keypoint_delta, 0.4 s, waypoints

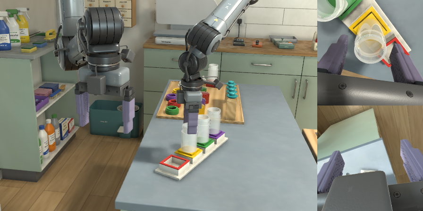R -108 323 764, 0 100 0, -95 0 32, 94. L 109 480 1126, 0 100 0, 9 0 -100, 68. Base. Camera 605, 1 35 94, 100 -2 0

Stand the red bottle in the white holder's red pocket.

R500500500501499501500500498 L514458561500500494501500506 B500500500
